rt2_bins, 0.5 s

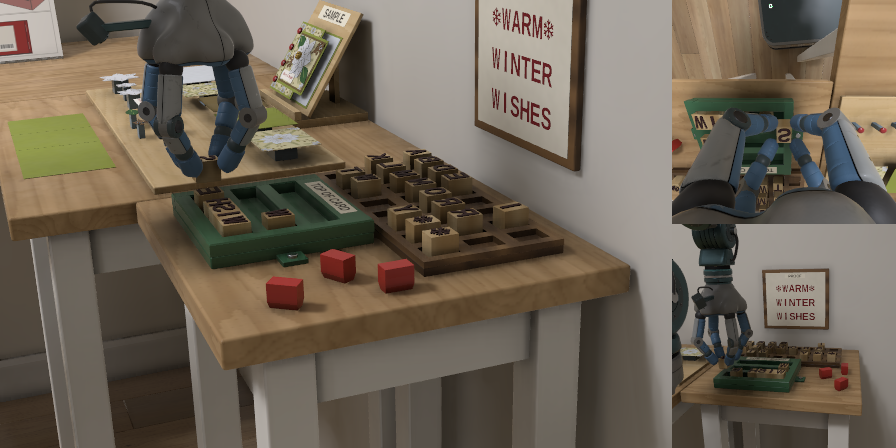R 447 -126 66, 1 0 -100, 76 65 1, 30, tips 0 -24 157, 25 0 158, 0 25 158, -25 0 158. Base. Camera 155 -1108 337, 38 86 -33, 91 -41 -4

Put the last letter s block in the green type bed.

0 126 127 120 128 128 128 210 128 128 128 127 128 127 128 127 127 128 128 128 128 128 128
